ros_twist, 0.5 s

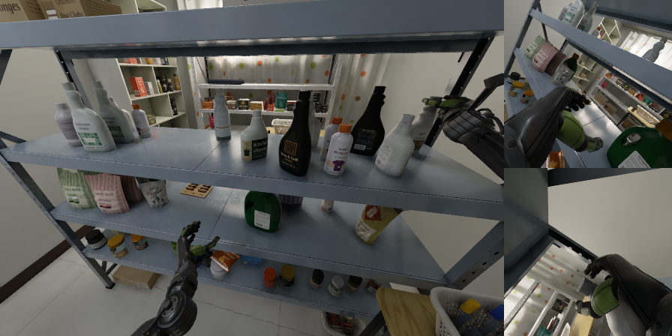R 643 -714 1347, 99 -7 10, -7 -100 0, 55, tips 15 12 124, 24 82 125, 6 82 125, -10 40 66, -21 39 60. L 510 94 967, 79 -57 -22, -61 -77 -20, 71, tips 15 -4 124, 21 -90 125, 4 -90 125, -12 -90 122, -27 -88 109. Base. Head -7 30. Camera 112 -14 1434, 86 -10 -50, -12 -99 0

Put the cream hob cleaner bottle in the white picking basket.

right_twist: {linear: {x: 0.001, y: 0.000, z: 0.000}, angular: {x: 0.00, y: 0.00, z: 0.00}}
right_gripper: {position: 0.025}
right_thumb: {thumb_x: 0.000, thumb_y: 0.032, thumb_z: -0.001}
right_index: {index_x: 0.000, index_y: -0.023, index_z: 0.000}
right_middle: {middle_x: 0.000, middle_y: -0.024, middle_z: 0.000}
right_ring: {ring_x: 0.000, ring_y: 0.000, ring_z: 0.000}
right_little: {little_x: 0.000, little_y: 0.000, little_z: 0.000}
left_twist: {linear: {x: 0.000, y: 0.000, z: 0.000}, angular: {x: 0.00, y: 0.00, z: 0.00}}
left_gripper: {position: 0.071}
left_thumb: {thumb_x: 0.000, thumb_y: 0.000, thumb_z: 0.000}
left_index: {index_x: 0.000, index_y: 0.000, index_z: 0.000}
left_middle: {middle_x: 0.000, middle_y: 0.000, middle_z: 0.000}
left_ring: {ring_x: 0.000, ring_y: 0.000, ring_z: 0.000}
left_little: {little_x: 0.000, little_y: 0.000, little_z: 0.000}
cmd_vel: {linear: {x: 0.000, y: 0.000}, angular: {z: 0.000}}
head: {pan: 0.00, tilt: 0.00}
